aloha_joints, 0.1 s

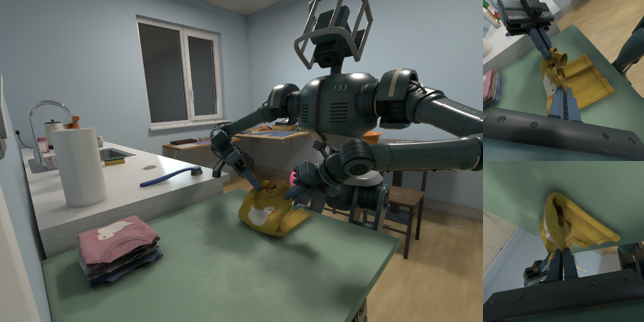R joints 54 49 -66 110 102 -53 -90, 414 -54 937, -1 79 -62, -72 -43 -54, 5. L joints 60 54 -75 111 -72 47 -93, 412 67 937, 0 -79 -61, -74 41 -54, 4. Torso joints 403. Base. Camera 918 419 1182, -66 -71 -23, -72 69 -5
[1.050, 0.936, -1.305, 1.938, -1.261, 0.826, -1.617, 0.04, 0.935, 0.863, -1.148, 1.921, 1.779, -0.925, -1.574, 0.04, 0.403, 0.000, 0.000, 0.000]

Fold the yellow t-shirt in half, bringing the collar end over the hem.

[1.020, 0.955, -1.302, 1.978, -1.291, 0.805, -1.722, 0.05, 0.902, 0.884, -1.148, 1.968, 1.745, -0.899, -1.671, 0.00, 0.403, 0.000, 0.000, 0.000]
